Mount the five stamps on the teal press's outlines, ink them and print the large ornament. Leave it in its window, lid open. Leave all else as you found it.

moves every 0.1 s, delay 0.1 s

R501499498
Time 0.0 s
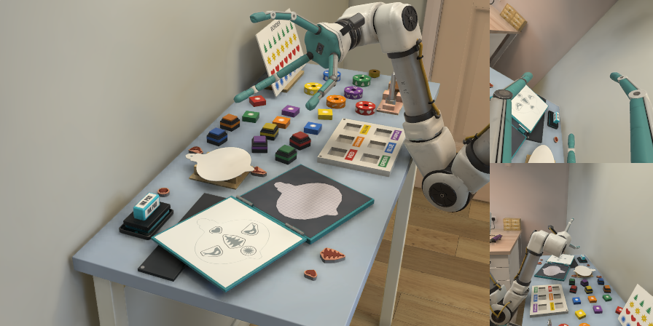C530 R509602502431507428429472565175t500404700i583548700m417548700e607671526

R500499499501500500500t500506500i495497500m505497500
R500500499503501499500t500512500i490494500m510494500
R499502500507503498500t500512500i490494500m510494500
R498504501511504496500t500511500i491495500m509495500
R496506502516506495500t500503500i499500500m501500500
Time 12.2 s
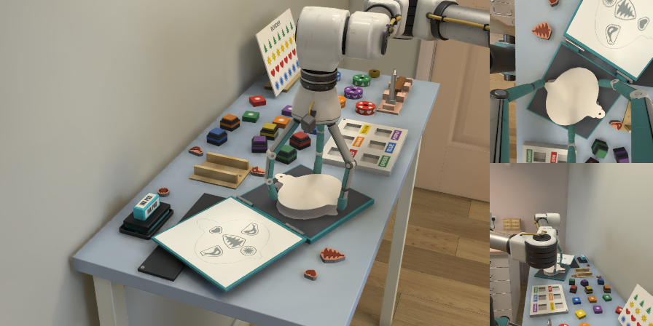C530 R529654492500600500430500572122t500433699i559534700m442534699e581594567

hold
R500500499
R500501499
R501503499501501501500
R501505499
R501505499
R500505499
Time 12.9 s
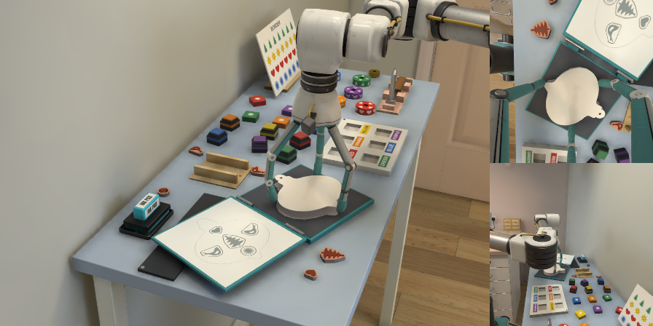C530 R529655492499600500431499572122t500433699i559534700m442534699e581595567

R500503499
R500502499t500501500i499499500m502499500
Rm501500500
Rt500499500i501500500m499500500
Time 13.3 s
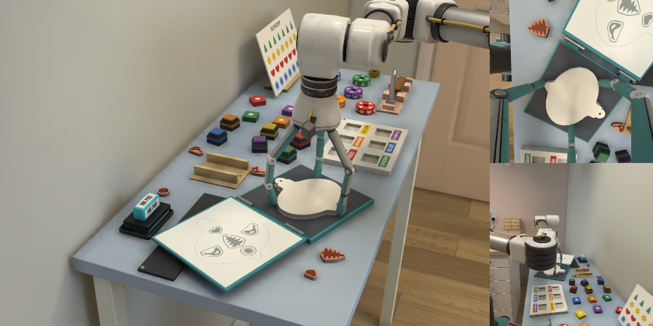C530 R529657492499600500431499572122t500433699i559534700m442534699e581596567

Rt500499500i501501500m498501500
Rt500498500i502501500m498501500
Rt500497500i503502500m497501500
Rt500496500i503502500m497502500
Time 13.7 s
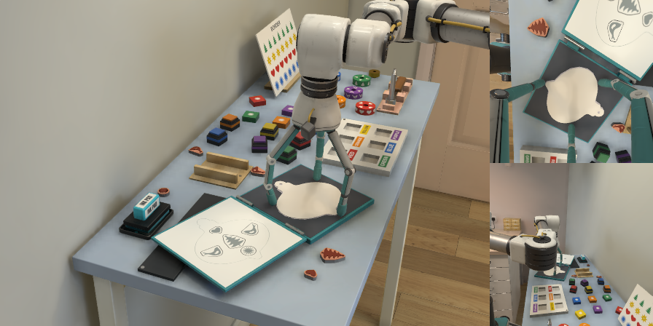C530 R529657492499600500431499572126t500431699i560535700m440535699e581596567

Ri501501500m497501500
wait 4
R501500498
R501501498t500504500i498498500m503498500
Rt500510500i493496500m508495500
Rt500513500i490494500m511494500
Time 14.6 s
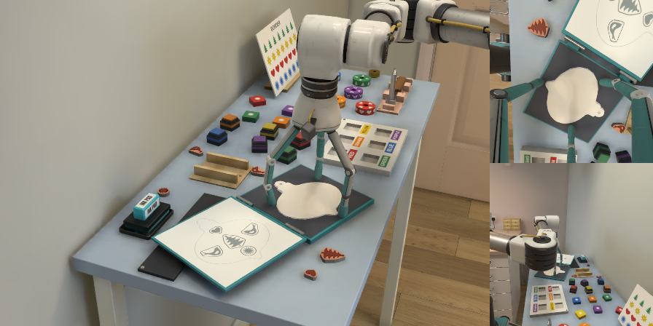C530 R529657492499600500431499572129t500430699i561536700m439535699e581596567

Rt500507500i491494500m506497500
Rt500505500i496497500m505497500
Rt500504500i498498500m504498500
Rt500509500i492495500m510494500
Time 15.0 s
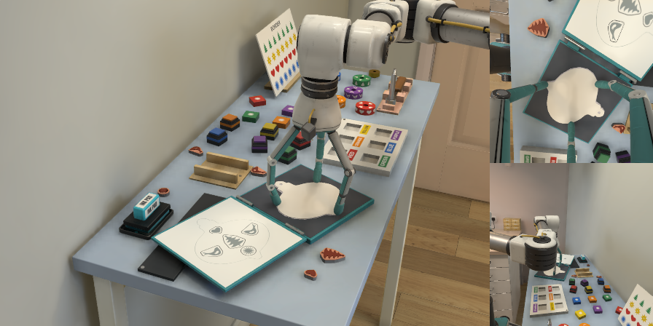C530 R529657492499600500431499572110t500439699i554531699m446531699e581596567

Rt500508500i490495500m511494500
Rt500509500i490494500m511494500
R501501499t500502501i497498501m503498501
R502501500t500495501i504502501m495503501
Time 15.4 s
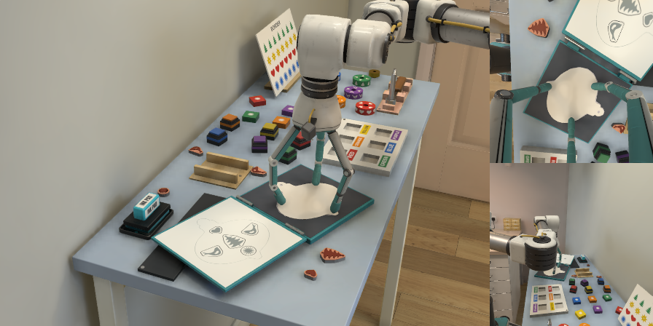C530 R529657492499600500431499572091t500448699i546526699m456525699e581596567

R501501500t500491500i508505500m491505500
R499502500t500490500i508505500m490506500
R498502498t500492500i507504500m491505500
R499501496t500495500i505503499
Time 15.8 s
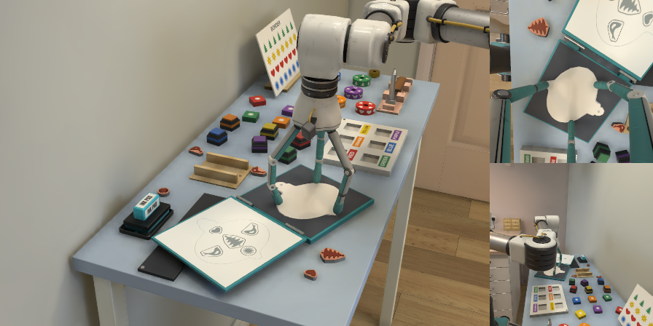C530 R529657492499600500431499572107t500439699i552530699m448530699e581596567

R502501496i503502500
R503501497i501501500
R503501499i499499500
R502500500t500504500i494497500m504497500
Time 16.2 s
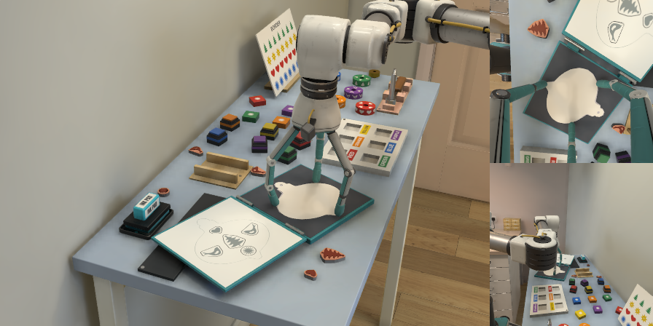C530 R529657492499600500431499572115t500436699i556533699m445533699e581596566

R501498500t500509500i489493500m510493500
R501496500t500510500m510492500
Rt500505500i494496500m506496500
Rt500495500i506503500m494503500
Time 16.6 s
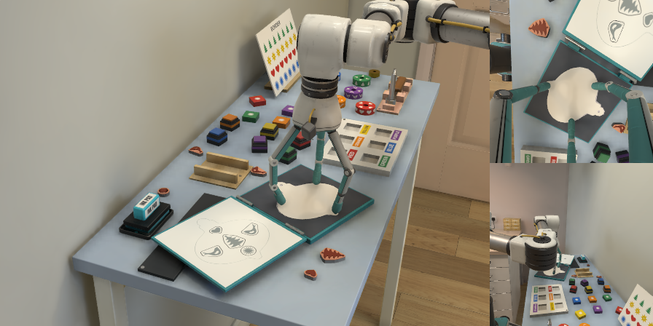C530 R530657492499600500431499572094t500445699i546526699m454526699e581596567

R500498499t500495500i505503500m494503500
Rt500494500i507504500m493504500
Ri503502500
hold
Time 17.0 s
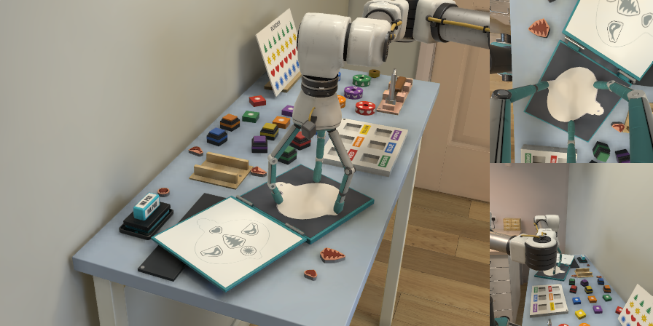C530 R529656492499600500431499572108t500439699i552530699m448530699e581596567

R501498497
R501496495
R502493486500501500500t500506500i495497500m505497500
R503491473500503500500t500512500i490494500m510494500
R505491458500504500500t500513500i489494500m511494500
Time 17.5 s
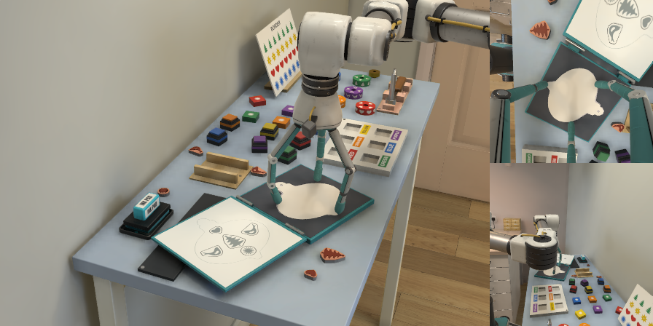C530 R530655491499600500431499572109t500439699i553530699m447530699e580596566

R507493446500506500500t500512500i489494500m511494500e468494471
R508494438500507500500t500512500i489494500m511494500
R509495435499508500500t500512500i490494500m510494500
R509497439499507500500t500512500i490494500m510494500
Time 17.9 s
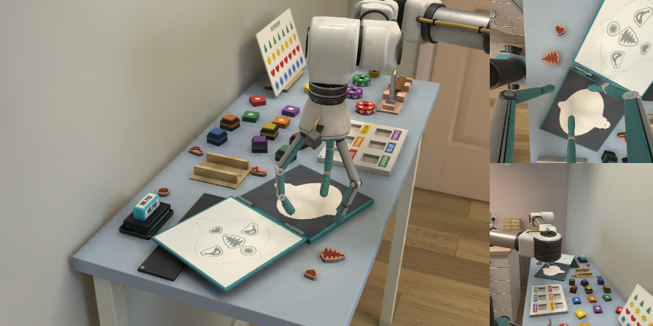C530 R531653475499600501435499576076t500456699i539522699m461523699e570594557

R508501447499506500500t500512500i490494500m510494500
R506505460500504500500t500501500i498499500m502499500
R504508475500503500500t500505499i493496499m507496499
R502507487t500502500i498499500m502499500
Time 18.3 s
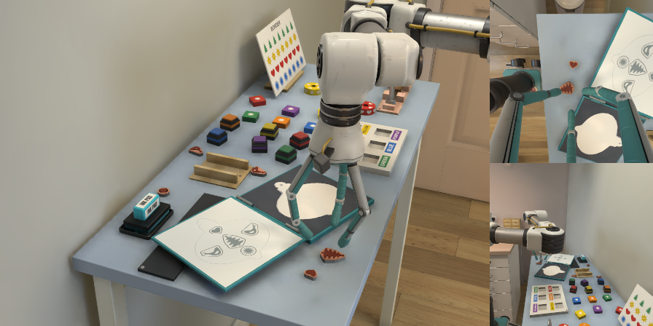C530 R533653457499600500441499581050t500470699i527516700m472516699e559593544

R501504495t500504500i496498500m504498500
Rt500502500i497498500m503498500
Rt500507498i489494497m510494497
Rt500501500i498499500m501499500
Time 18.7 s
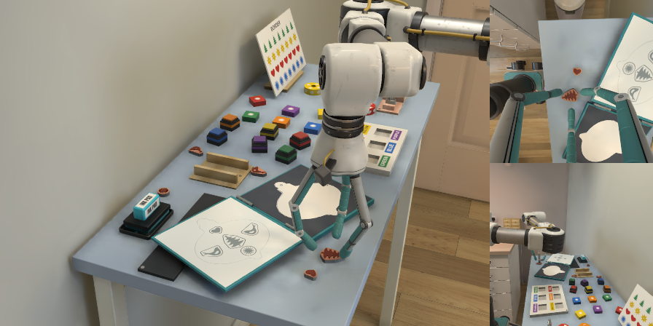C530 R534655454499600500442500582043t500472699i524514699m476514699e558594542

Rt500499501i502501501m498501501
hold
hold
R500502499500501500500
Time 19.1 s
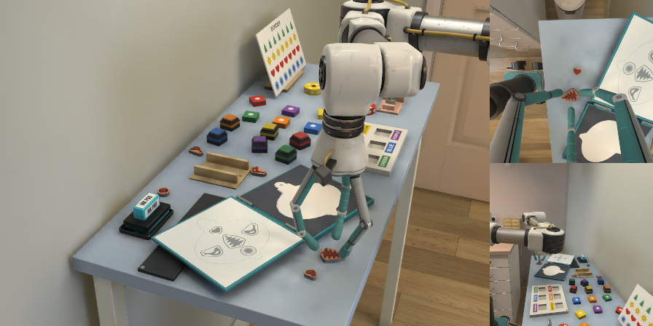C530 R534655454499600500442500582040t500473699i523513700m477513699e558594542

R500506499500503500500
R501510499500504500500
R501513499500504500500
R501511499
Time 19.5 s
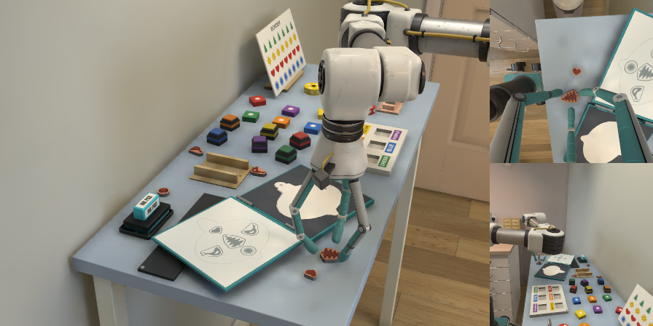C530 R534657454499600500445500583041t500473700i523513700m477513699e558596542

R500508499
hold
hold
hold
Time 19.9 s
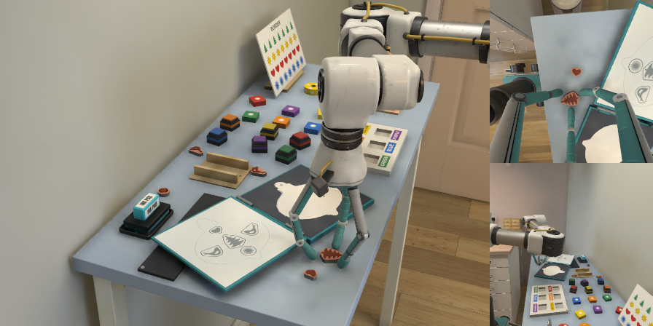C530 R534660454499600500446500584041t500473700i523513700m477513699e558598542

Rt500506500i495498500m505498500
R501500499t500510500m509495500
Rt500505500i495498500
Rt500505500i496497500m504498500
Rt500502500i499499500
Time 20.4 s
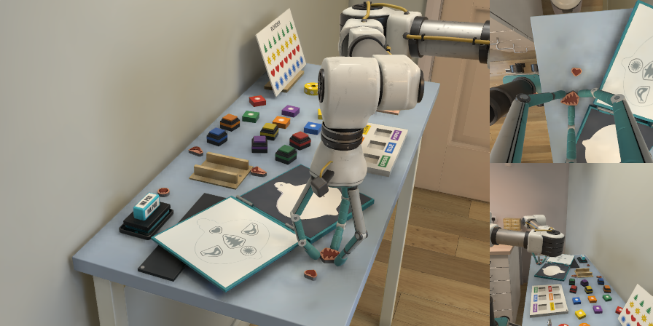C530 R534660454499600500446500584028t500480700i519511700m483510700e558598542

Rt500507498i494496498m506496498
Rt500508497i491495497m509494497
Rm510493497
R500500499t500507498i491495497m509494497
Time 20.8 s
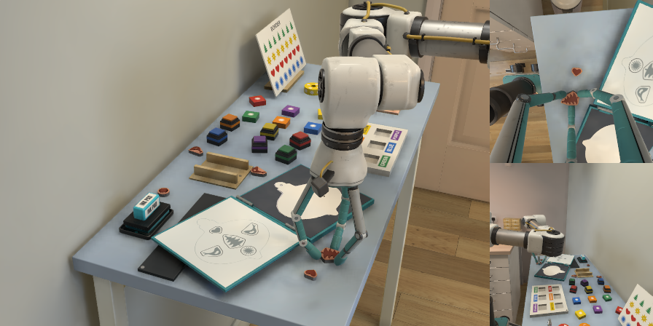C530 R534660454499600500446500584026t500482699i518510699m483510699e558598542

hold
hold
R500497499t500505499i493496498m508495498
R500493499i494497498m507495498
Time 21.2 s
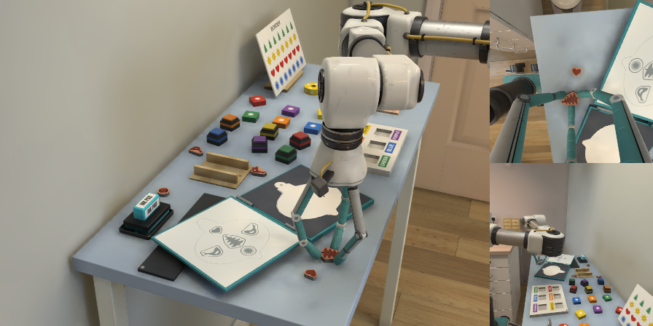C530 R534660455499600500446500584025t500482699i517510699m483510699e558598542

R500487499t500504499i495498498m506496498
R499482499500496500500i496498499m505496498
R493482499500485500500t500504499
R485485500500471500500t500503499
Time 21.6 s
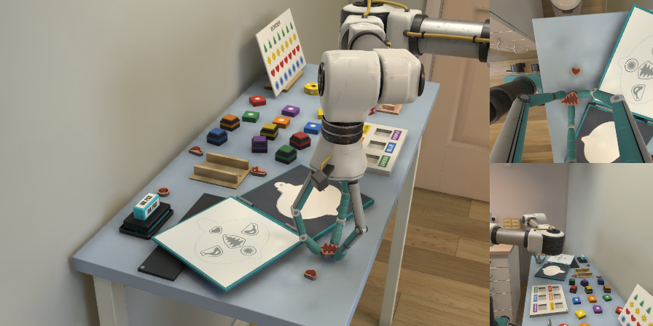C530 R534657455499600500445500584026t500482699i517511699m483510699e558596542

R477490501501456500500i496498499
R471493501501445500500m504497499
R467496501501438501500
R466497502501434501500
